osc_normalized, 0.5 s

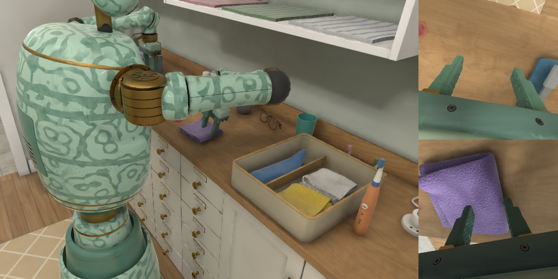R 435 3 42, -3 27 -96, 9 -96 -27, 43. L 401 387 167, 0 -1 -100, 1 100 -1, 70. Base. Camera -200 -855 600, 52 70 -49, 81 -58 3

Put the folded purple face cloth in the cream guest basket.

[-0.005, -0.009, -0.084, 0.000, 0.001, 0.005, 0.22, 0.000, 0.000, 0.000, 0.000, 0.000, 0.000, -0.28, 0.000, 0.000, 0.000]
